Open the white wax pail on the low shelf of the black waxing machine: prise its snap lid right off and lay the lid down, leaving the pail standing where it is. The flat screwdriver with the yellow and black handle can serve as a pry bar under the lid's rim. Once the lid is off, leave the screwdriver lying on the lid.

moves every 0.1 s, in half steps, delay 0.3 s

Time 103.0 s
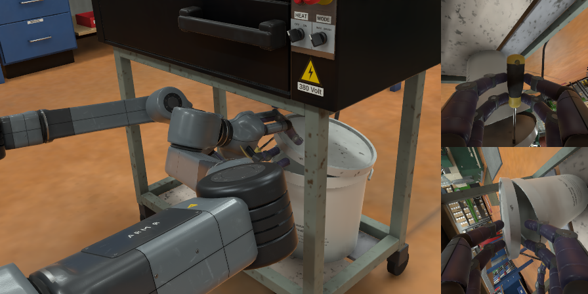C525 R531622509575544549451587498038t522471676i522529676m478528676r478471676e504576372 L509646543573567517509467594026t522524675i522479675m478482675r478520675e369594480

hold
Rt500505500i500496500m500496500r500505500
Rt500506500i500495500m500495500
Rt500506500i500495500r500505500
Rt500506500i500495500m500495500r500505500
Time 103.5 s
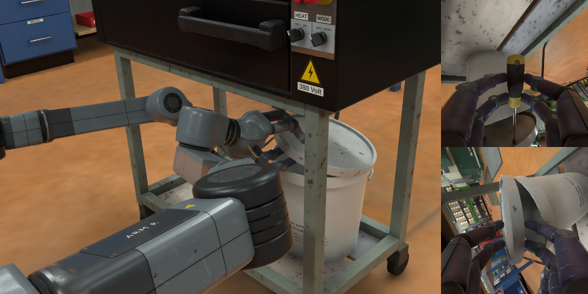C525 R533622511575544549451587498038t522471676i522529676m478528676r478471676e503577373 L509646543573567517509467594026t522524675i522479675m478482675r478520675e369594480

Rt500506500i500495500m500495500r500505500
Rt500506500i500495500m500495500r500505500
Rt500506500i500495500m500495500r500505500
Rt500506500i500495500m500495500r500505500
Rt500506500i500495500m500495500r500505500
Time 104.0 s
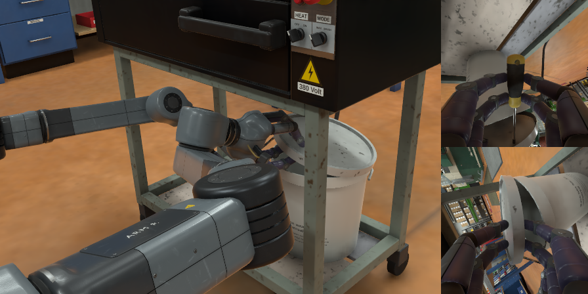C525 R533622510575543549451587498019t522482676i522521676m478520676r478480676e503577373 L509646543573567517509467594026t522524675i522479675m478482675r478520675e369594480

Rt500506500i500495500m500495500r500505500
Rt500506499i500495500m500495500r500505500
Rt500501499i500499500m500495500r500506500
Ri500500499m500500499r500506500
Rt500508497i500490496m500492497r500508497
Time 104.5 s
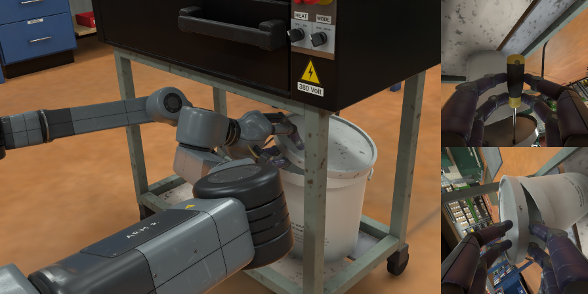C525 R533622510575543549451587498008t522489677i522516676m478514676r478486676e503577373 L509646543573567517509467594026t522524675i522479675m478482675r478520675e369594480

Rt500518492i500476489m500478489r500521489
Rt500526487i500464481m500465481r500532480
R500500500t500526486i500462479m500463479r500534479
R500500500i500463479
hold
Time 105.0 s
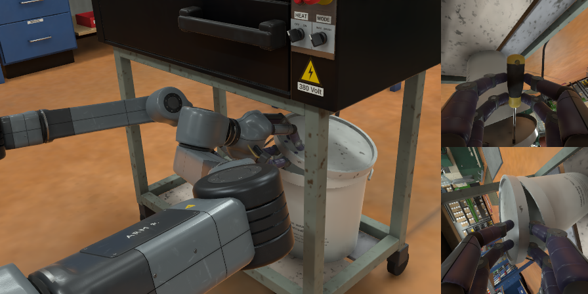C525 R534622510576543549451587499003t522491676i522514676m478512676r478490676e503577373 L509646543572567517509467594026t522524675i522479675m478482675r478520675e369594480

hold
R500500500
hold
R500498500
hold
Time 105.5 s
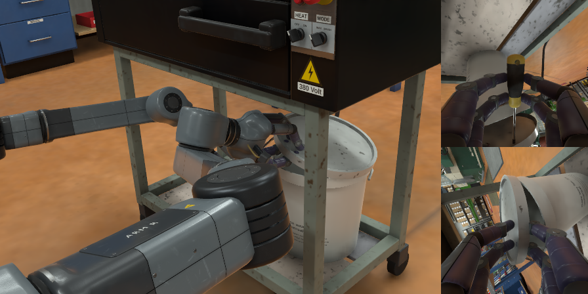C525 R534622510576543549451587499003t522492676i522513675m478512675r478490675e503577373 L509646543573567517509467594026t522524675i522479675m478482675r478520675e369594480

R500498500502500499500
R500498500507502489500e497500503
R499496498511506481500 Le500496503
R498494501514506476500
R498492501516506475500i500465481m500466480
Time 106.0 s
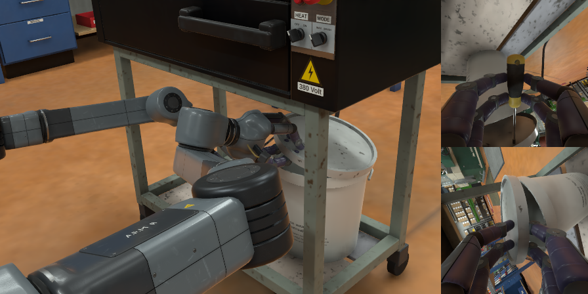C525 R534621510578539549455589501002t522492676i522513675m478512675r478490675e502577374 L509646543573567517509467594026t522524675i522479675m478482675r478520675e369595480

R497494500514506476500
R499494498513506474500
R500494500507504484500t500527484i500468482m500468482r500535478
R500498500503502495500
hold
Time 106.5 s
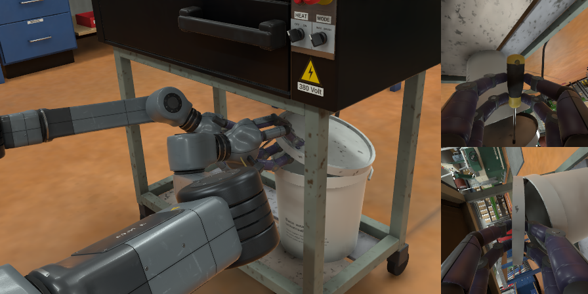C525 R534619510586516548475596513001t522491676i522511674m478510674r478489676e498580377 L509646543573567517509467594026t522524675i522479675m478482675r478520675e369594481

hold
R500498500t500527485i500469483m500469483 L472518513501500502500
L446536526503500503500
L433538531501500504500
R497498500497498497500 L430530525502500506500
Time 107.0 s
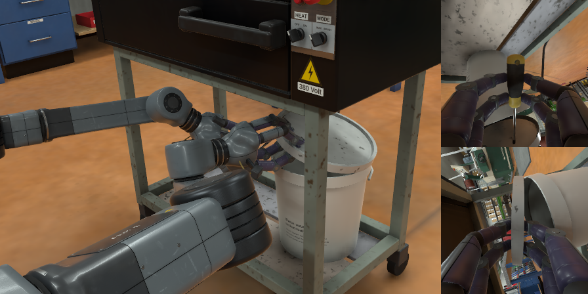C525 R534619510588511547479597516001t522491676i522511674m478510674r478489676e496582378 L509646543573567517509466594026t522524675i522479675m478482675r478520675e369594481

R478496505490490488500 L421520523503500507500
R457494514482480478500 L413514519502502509500
R441494519481472477500e509474498 L404502518503502510500
R436492523483470483500e511468494 L399496515504502512500
R429490529488466492500e510470497 L398492510503504513500
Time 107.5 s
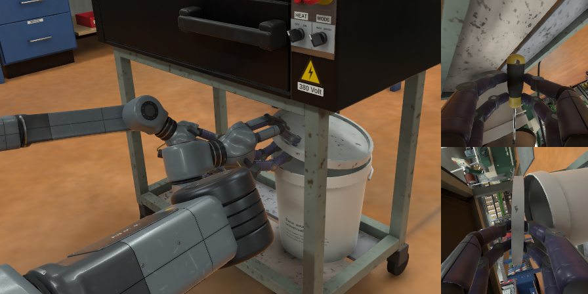C525 R528618512585507553487599507001t522491676i522511674m478510674r478489676e497580378 L486655551568571518512465593026t522524675i522479675m478482675r478520675e354594480

R422492534492464499500 L398494508504504515500
R419496540491462505500t500528484i500469484m500470484r500536477 L403490504504508515500
R420500544488462507500 L407488496504512517500
R424508549486460508500 L412484486505516519500
R429518549485460510500e495486507 L414482479508522519500
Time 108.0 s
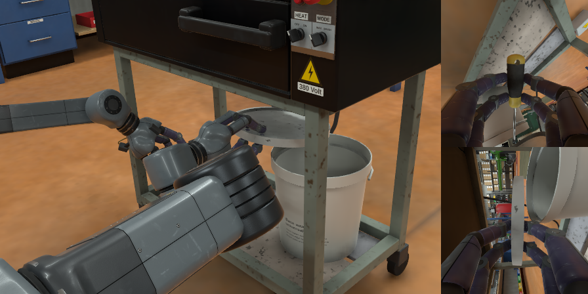C525 R507617522564510576494600492001t522491676i522511674m478510674r478489676e499573377 L458654554559578520520462590026t522524675i522479675m478482675r478520675e335586477

R446532544482462509500 L417480477509524521500
R463546537481466508500 L426480475506524521500
R487562526481470508500 L455486482503514513500
R507574515481472508500 L485496494
R525582508485478507500 L500500500498502501500
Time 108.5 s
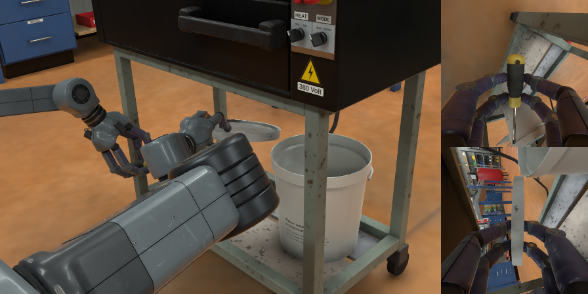C525 R490625535533527590492596474001t522491676i522511674m478510674r478489676e497571378 L434649549548586516543461581026t522524675i522479675m478482675r478520675e321577472

R535582505487482506500
R539578507490486503500i500470485m500470485r500537476
R542570510491488502500
R539570510494490502500
R535562508497494500500
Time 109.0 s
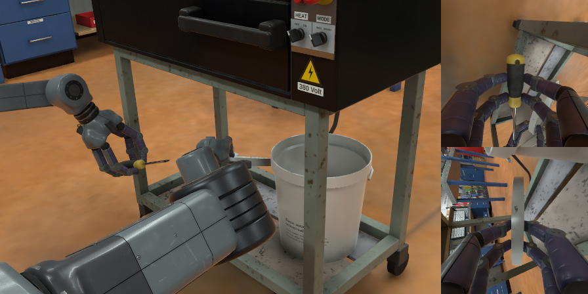C525 R495647538514541590495591459001t522491676i522511674m478510674r478489676e496583378 L432649548546587515546462580026t522524675i522479675m478482675r478520675e320577471

R528558503497496500500
R518550501
R513542500
R506534501500500500500
R503518500
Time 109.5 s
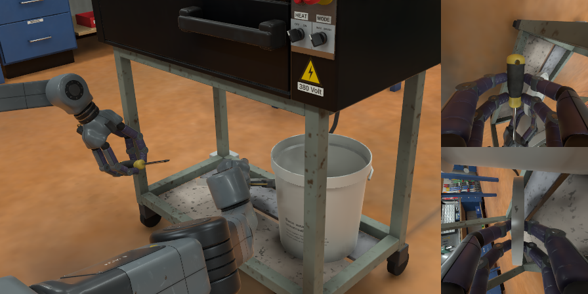C525 R502663540507545589497589455001t522491676i522511674m478510674r478490676e483602380 L432649548546587515546462580026t522524675i522479675m478482675r478520675e320577471

Rt500529483m500471485
hold
hold
hold
hold
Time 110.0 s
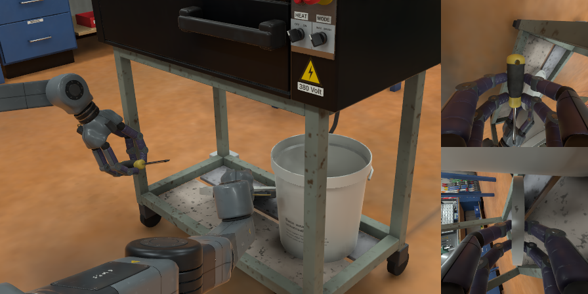C525 R503668540507545589497589455001t522491676i522511674m478510674r478490676e475607382 L432649548546587515546462580026t522524675i522479675m478482675r478520675e320577471

hold
L498498501
R500498500
hold
Ri500471486m500471486r500537475
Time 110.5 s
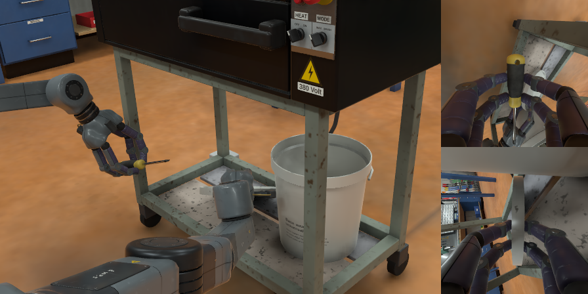C525 R503668540507545589497589455001t522491676i522511674m478510674r478490676e475607382 L432649548546587515546462580026t522524675i522479675m478482675r478520675e320577471

hold
Rt500518491i500481492m500481492r500526484
Rt500502499i500498502m500499502r500509496
Rt500467508i500533508m500538509r500472506
Rt500440505i500567504m500556507r500444506
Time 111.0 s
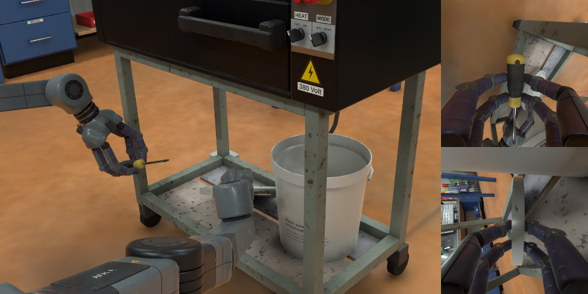C525 R503668540507545589497589455002t522491676i522511675m478510674r478490676e475607382 L432649548546587515546462580026t522524675i522479675m478482675r478520675e320577471

Rt500434500i500569499m500560501r500432502
Rt500456494m500541496 Li499537480m499533484r499469487
Rt500476493i500523493m500529493r500469493
Rm500519494
Rt500493498i500504498m500511496 Lt501477490i499537479m499533483r499469486
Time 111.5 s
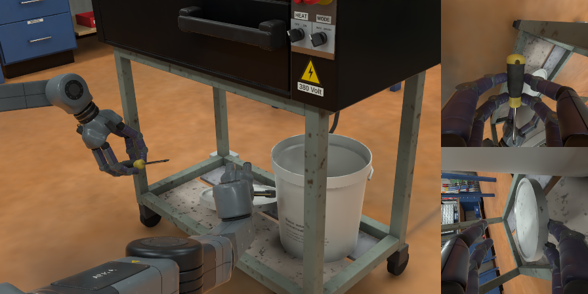C525 R503668540507545589497589455126t522429681i522574680m478566682r478434682e475607382 L432649548546587515546462580026t522524675i522479675m478482675r478520675e320577471

Ri500501500m500506498 Li499537480m499533484r499469486
Rt500498500m500501500
Rm500499501
Rt500501500i500499501
Ri500498501m500498501
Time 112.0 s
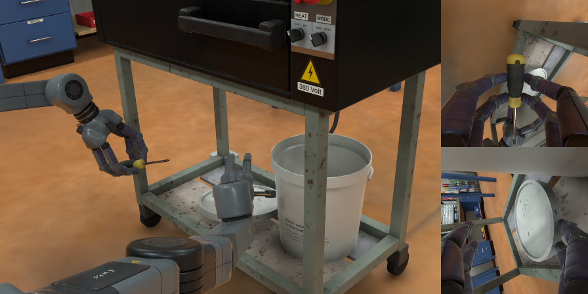C525 R503668540507545589497589455152t522411676i522589676m478590675r478413676e475607382 L432649548546587515546462580026t522524675i522479674m478482675r478520675e320577471

Ri500499500
hold
R497502500501500502500m500499500
R495510497506498501500
R498514494507500499500
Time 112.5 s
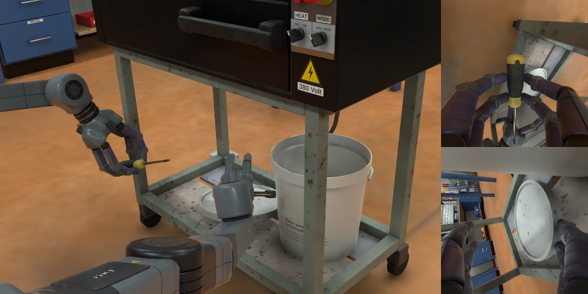C525 R503668540507545589497589455152t522412676i522588676m478589676r478413676e475607382 L432649548546587515546462580026t522524675i522479674m478482675r478520675e320577471

R501516492509502498500
R501514492510500500500
R499516493
R501512494504502499500
R499508496502502499500
